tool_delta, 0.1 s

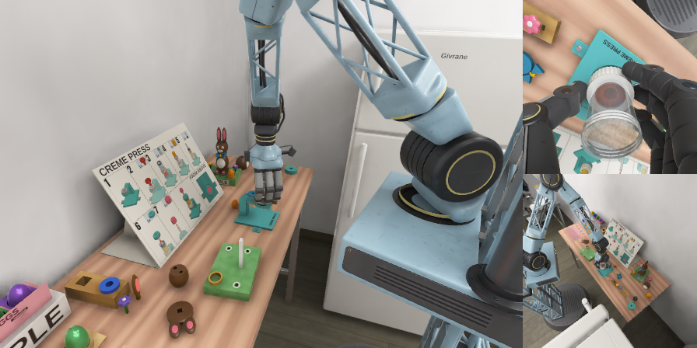R 25 498 856, 1 100 -1, 25 -1 -97, 53, tips 0 -39 177, 30 23 178, 0 38 179, -30 23 178. Base. Camera 603, 1 45 89, 100 -3 0

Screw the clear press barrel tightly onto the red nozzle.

R500500500500500500485t500503496i500499498m500495498r500499501 B500500500
